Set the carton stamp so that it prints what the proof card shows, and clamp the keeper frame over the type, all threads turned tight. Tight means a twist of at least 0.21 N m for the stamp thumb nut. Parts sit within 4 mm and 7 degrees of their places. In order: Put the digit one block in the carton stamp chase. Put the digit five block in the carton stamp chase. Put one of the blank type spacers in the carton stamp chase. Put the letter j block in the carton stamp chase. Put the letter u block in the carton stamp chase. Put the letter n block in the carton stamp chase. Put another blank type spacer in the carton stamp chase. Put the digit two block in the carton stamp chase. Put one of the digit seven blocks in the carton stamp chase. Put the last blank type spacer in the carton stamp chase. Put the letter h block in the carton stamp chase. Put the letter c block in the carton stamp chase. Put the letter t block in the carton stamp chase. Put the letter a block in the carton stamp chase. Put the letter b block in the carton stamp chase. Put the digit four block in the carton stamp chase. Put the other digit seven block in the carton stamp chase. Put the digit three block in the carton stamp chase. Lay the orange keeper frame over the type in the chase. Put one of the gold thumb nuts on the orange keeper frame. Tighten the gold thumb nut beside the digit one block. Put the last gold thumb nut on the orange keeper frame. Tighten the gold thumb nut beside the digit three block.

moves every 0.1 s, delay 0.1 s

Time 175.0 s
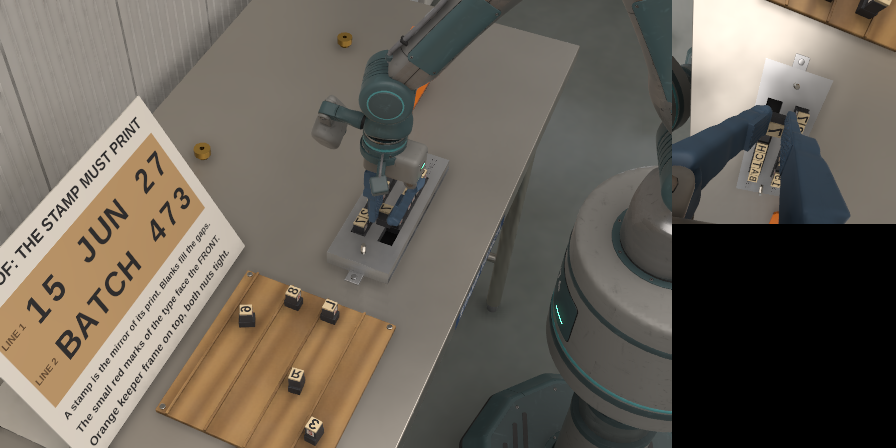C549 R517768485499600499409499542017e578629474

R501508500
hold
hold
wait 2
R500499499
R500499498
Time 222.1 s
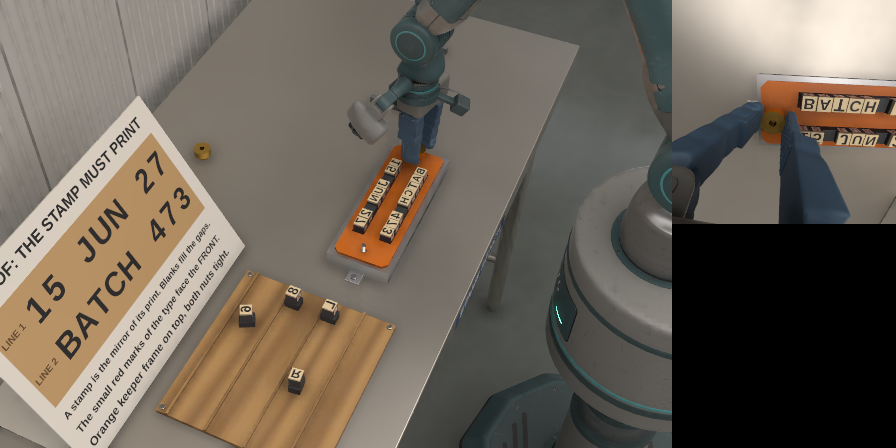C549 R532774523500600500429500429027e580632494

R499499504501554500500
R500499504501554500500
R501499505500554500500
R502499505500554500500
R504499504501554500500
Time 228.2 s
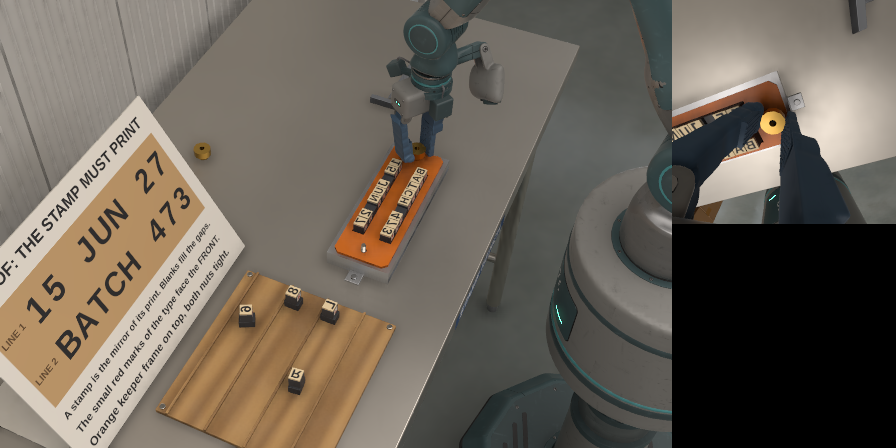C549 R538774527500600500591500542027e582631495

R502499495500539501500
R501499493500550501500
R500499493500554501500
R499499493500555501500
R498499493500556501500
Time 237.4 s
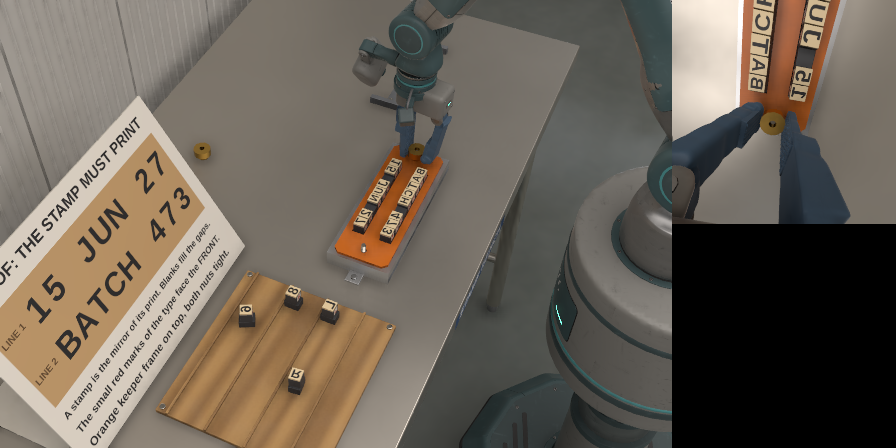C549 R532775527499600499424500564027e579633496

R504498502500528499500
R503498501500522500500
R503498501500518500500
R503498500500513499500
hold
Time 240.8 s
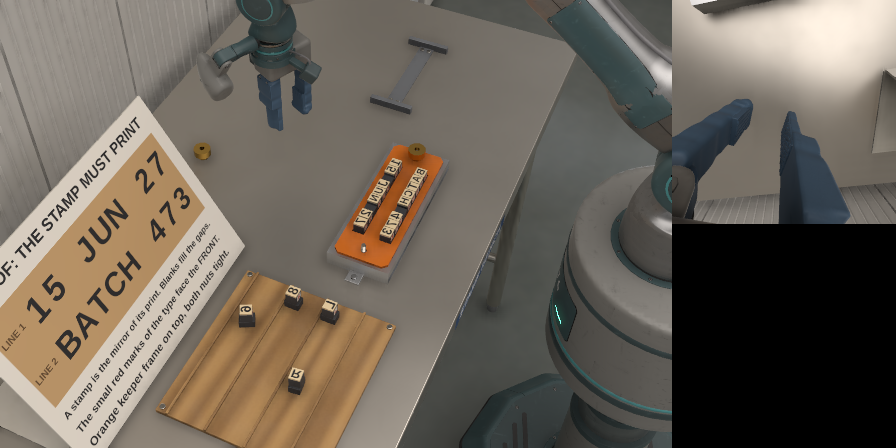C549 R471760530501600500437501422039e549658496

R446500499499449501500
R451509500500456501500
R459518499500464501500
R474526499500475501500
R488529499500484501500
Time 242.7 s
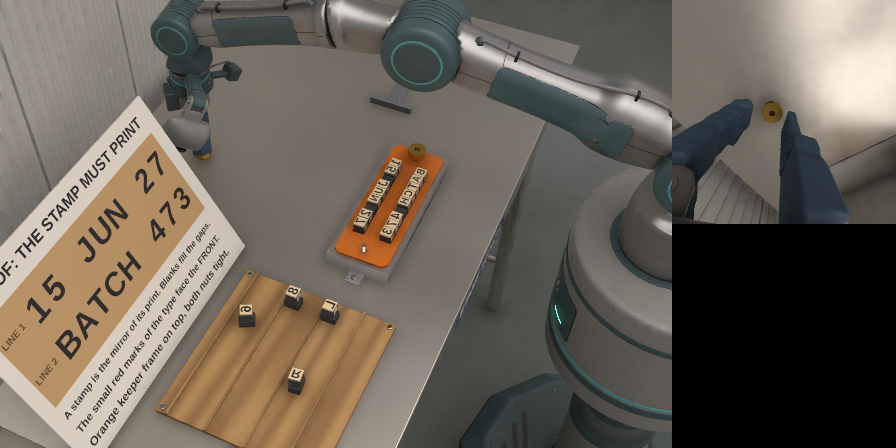C549 R444777530500600500524500403039e532694499

R502511499
R501508499
R501505500
hold
R502500500500500501479
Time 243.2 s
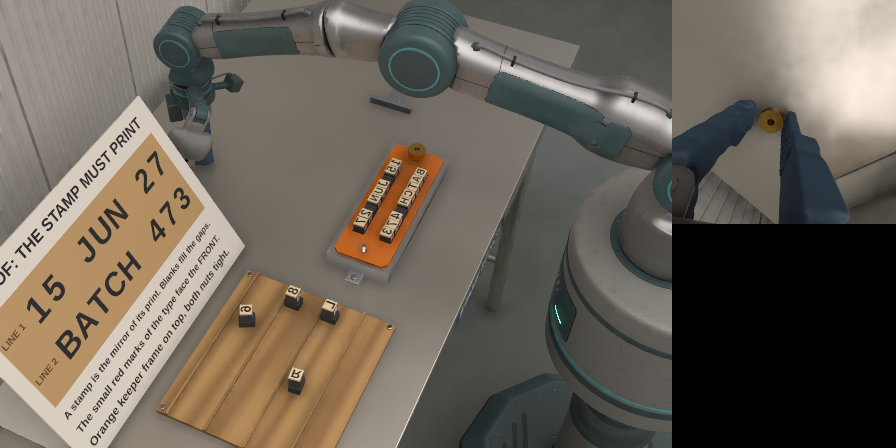C549 R444783531501600500524500403035e531697499

hold
R502498499500500500500
hold
R502496498
R502486499
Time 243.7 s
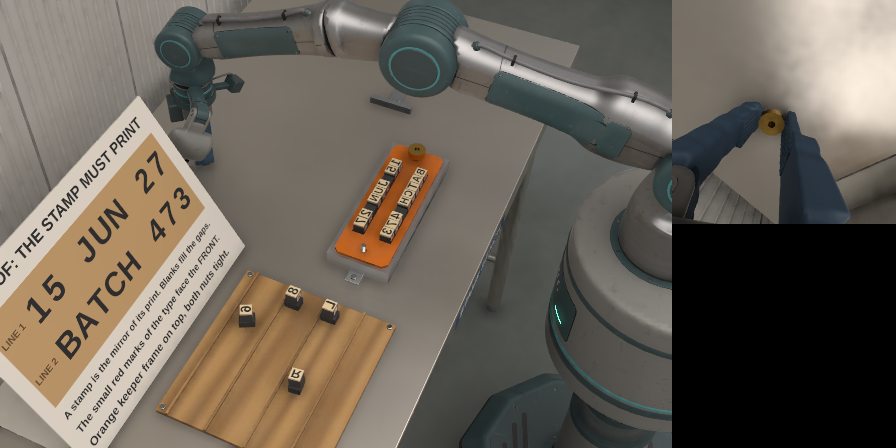C549 R444783531500600500524500403029e531696499

R502472498500498500500
R507457495500489500500
R514450490500479500500
R525462481500472500500
R534482474500469499500
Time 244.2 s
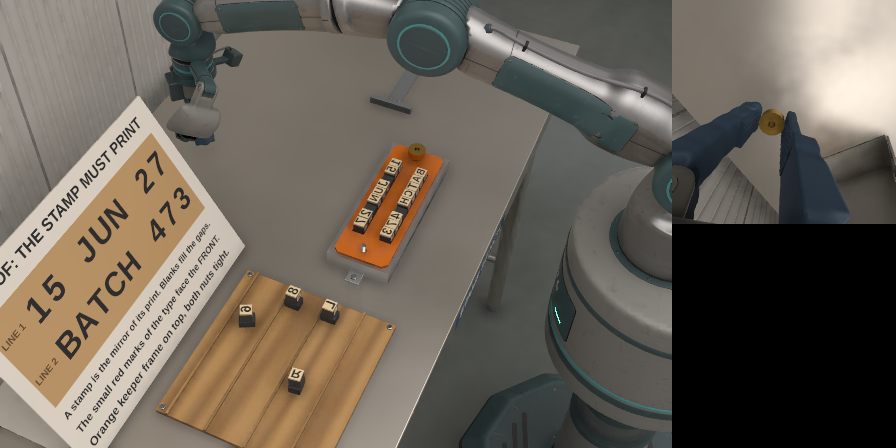C549 R447764528499600500545500411029e537676496

R540493470500465499500
R545496466500457499500
R549498463500449500500
R550498462500446499500
R549498463500445499500
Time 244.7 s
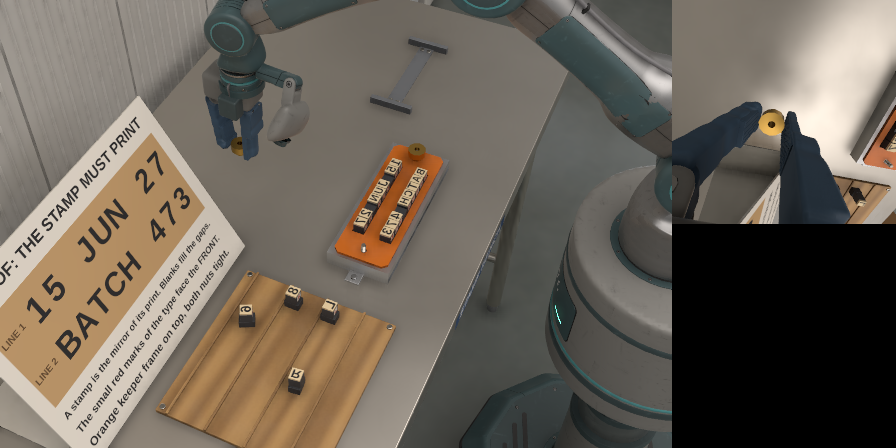C549 R468762513499600500592501461029e550653488

R549499463500444499500
R550499463500446499500
R551498462500449498500
R550498463500454498500
R547499465500462499500
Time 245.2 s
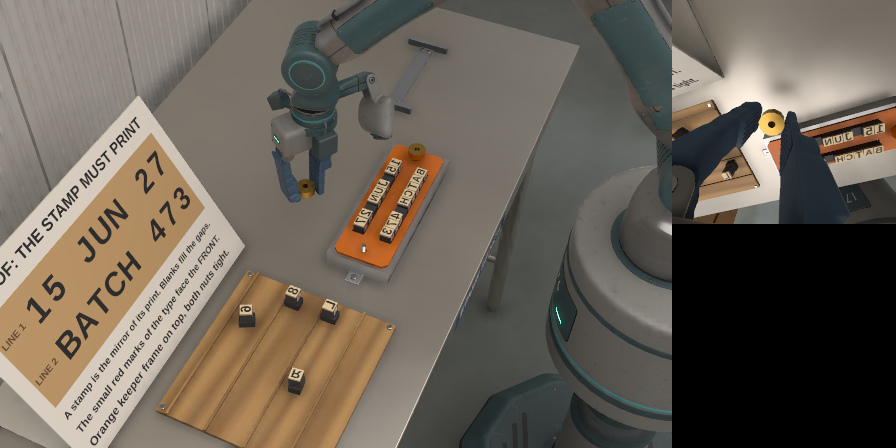C549 R497762490499600500576500565029e570634476

R542500469500471499500
R534503474499480499500
R525507481499487499500
R515511489
R506511495500499500500
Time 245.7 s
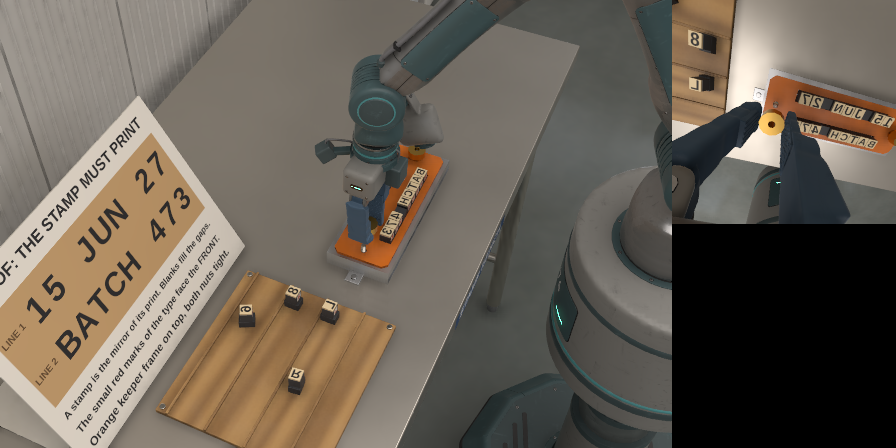C549 R515764477500600500543500590029e578629471

R502506499
hold
hold
hold
hold
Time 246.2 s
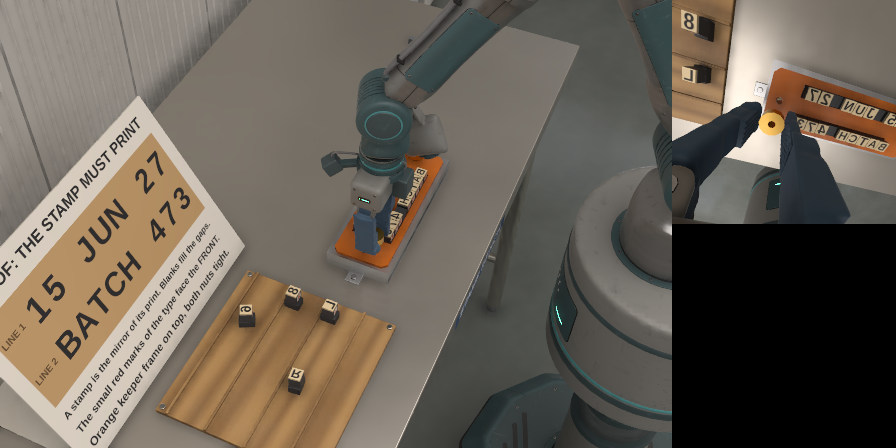C549 R516767476500600500542500591029e577629470

hold
R500499501
hold
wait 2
R497501502
R494503504
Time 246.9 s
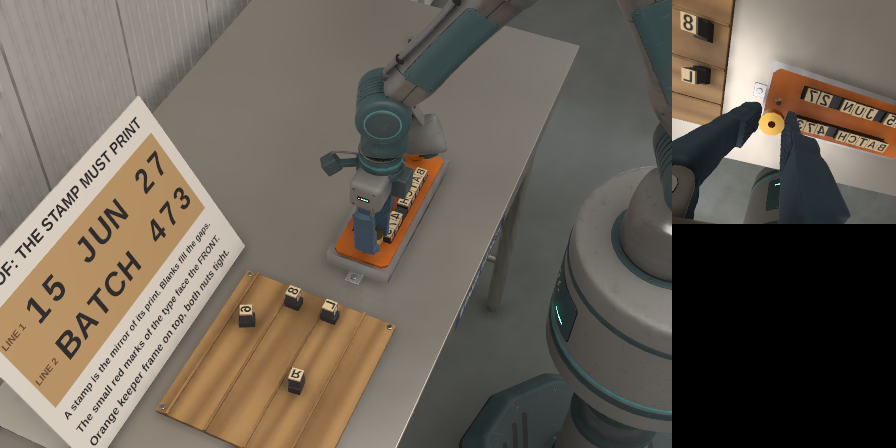C549 R516767476500600500542500591029e577629470

R493504505
R494504505
R497504503
R500503500
R501503499
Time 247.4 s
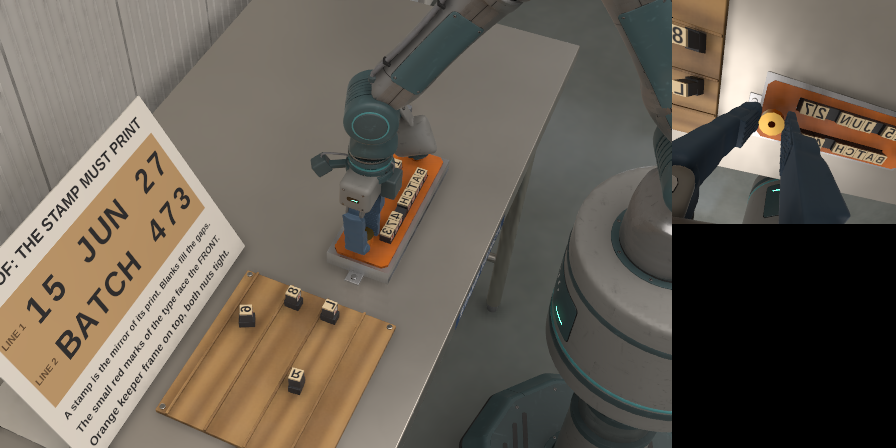C549 R512770478500600500542500591029e573632472

R501503500
R501504500
R501504500
R501504500
R501503500
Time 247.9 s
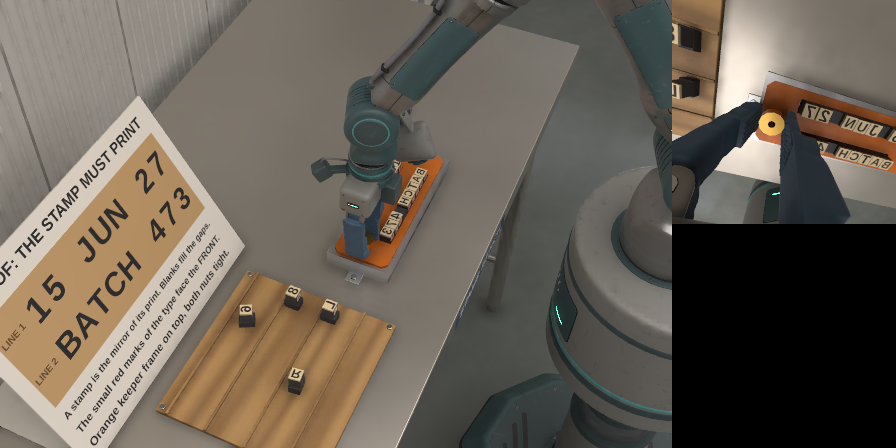C549 R512773478500600500542500591029e571633472

hold
hold
R502500499500512500500
R504500498499525501500
R505500497499540501500
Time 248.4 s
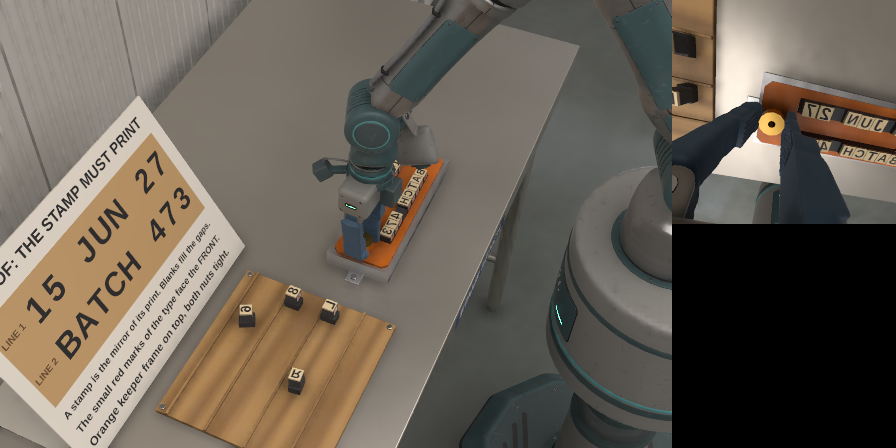C549 R513773478499600500558500582029e571633472

R505500495499551500500
R504500494499556499500
R503500493499557500500
R501500493499558500500
R500500493499558500500
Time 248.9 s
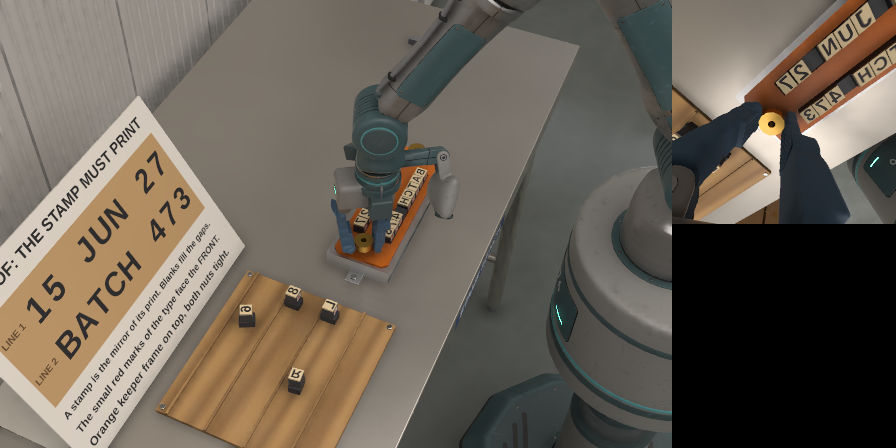C549 R515774475500600501600500492029e571632470

R498500493499557500500
R497500494499557501500
R496500495499557501500
R495499496499557501500
R494499497499557501500
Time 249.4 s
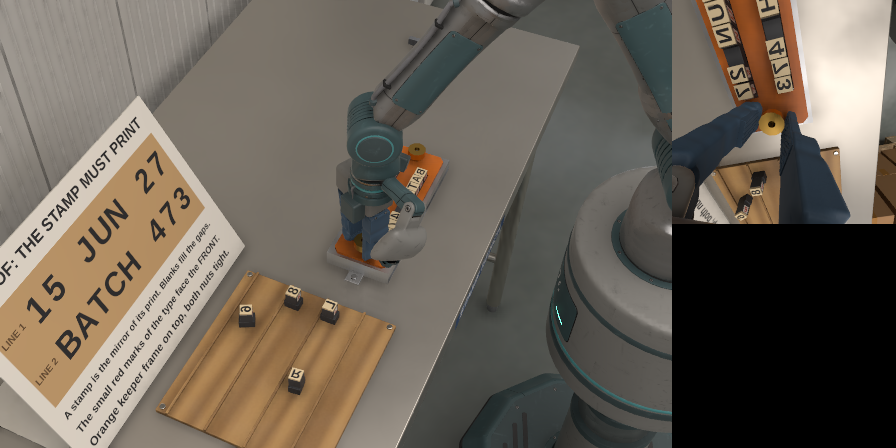C549 R513774472501600501550500413029e570633469

R494499499499557501500
R494500500499557501500
R494500502500557501500
R494500504500557501500
R495499505500557501500
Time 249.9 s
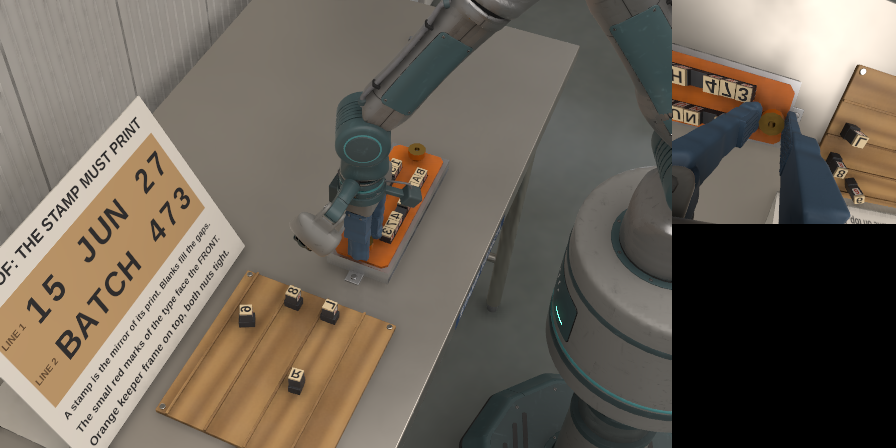C549 R509774472501600500447500415029e568634469

R497500506500557501500
R498500507500557501500
R499500507500557500500
R501500507500557500500
R503500507501557500500
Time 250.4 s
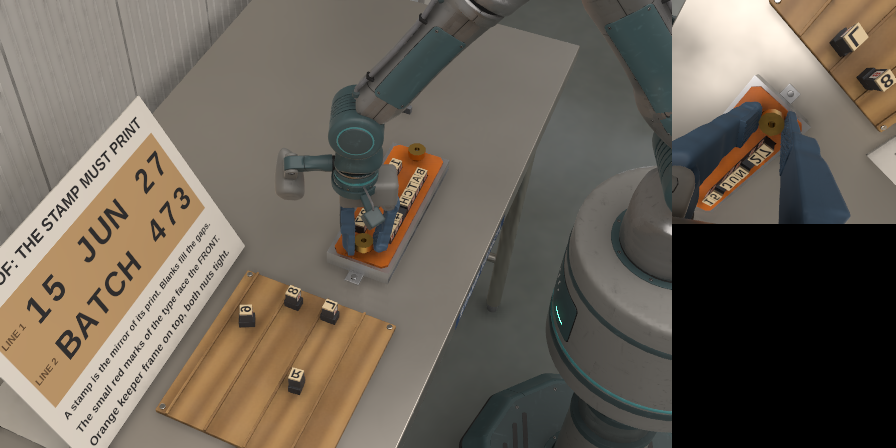C549 R507774475500600499400500507029e567635470

R504500507501557500500
R505500506500557500500
R506500505500555500500
R506499503500545499500
R505499502500532499500
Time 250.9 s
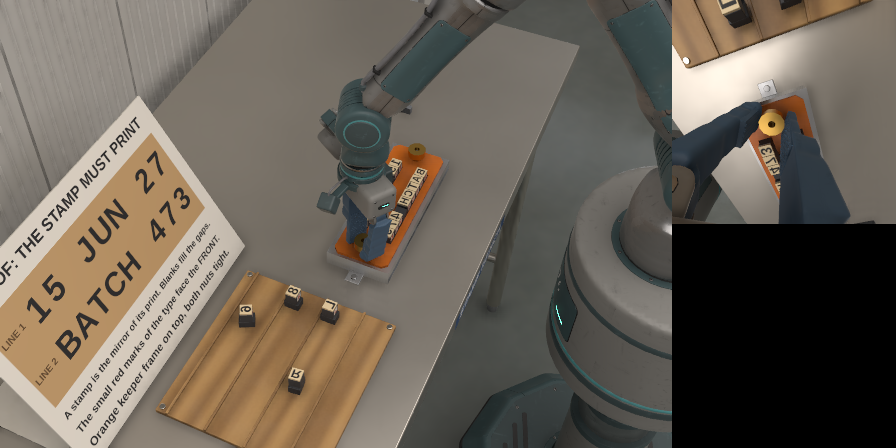C549 R509774478499600499457500590029e569634472

R503499501500517499500
hold
hold
R501500500500500500510
hold
R501499500
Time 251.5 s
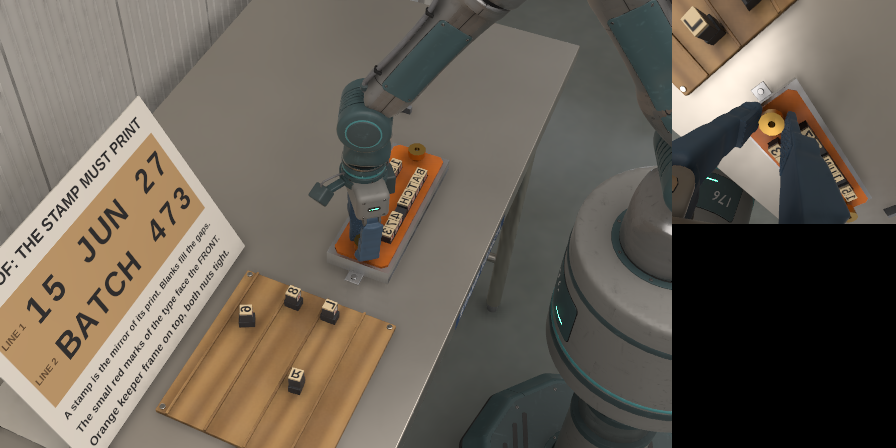C549 R510774478500600500477500597029e569634472

R501494500
R501490500500498500500
R500492500500490500500
R498496500500479500500
R495498499500463500500
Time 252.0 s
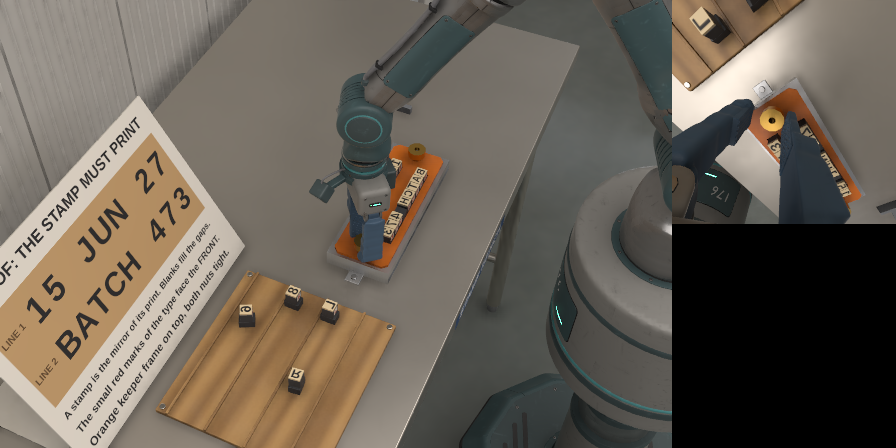C549 R510771478500600500471500596039e570633472

R495499496500449500500
R495499494500443501497
R497499493500442501500
R499499492500442500500
R500499491500442500500
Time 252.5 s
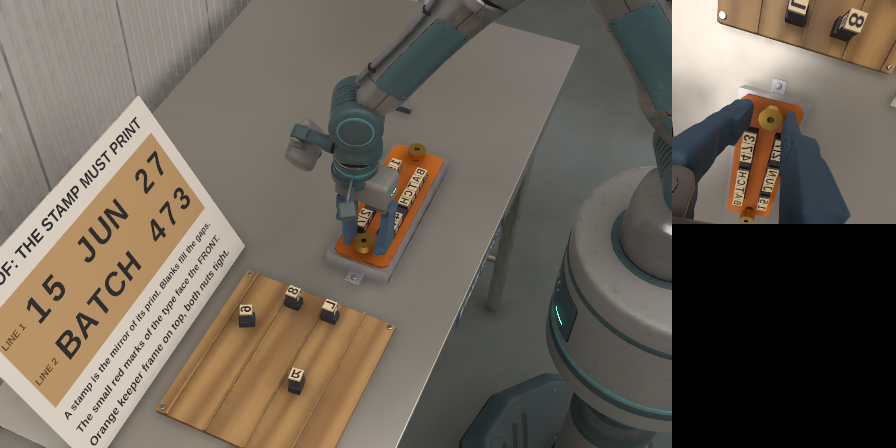C549 R507771476500600500403500525036e569634470

R502499492500442501500
R504499493500442501500
R505498493500442500500
R506498494500442500500
R508499495500442500500
